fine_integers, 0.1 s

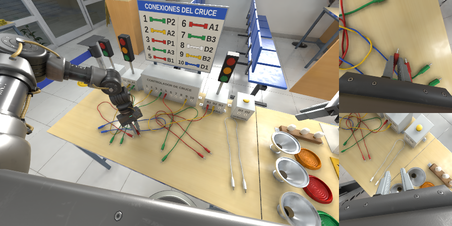R 442 -374 297, 30 30 -91, 71 -71 0, 26. L 442 240 31, -26 -27 -93, -72 70 0, 12. Base. Camera 126 12 617, 62 10 -78, 16 -99 0
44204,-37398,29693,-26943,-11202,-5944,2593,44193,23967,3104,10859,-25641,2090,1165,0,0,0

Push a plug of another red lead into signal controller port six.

44145,-37411,29720,-26942,-11204,-5955,2593,44864,23412,7297,11826,-25209,2255,0,11,0,1
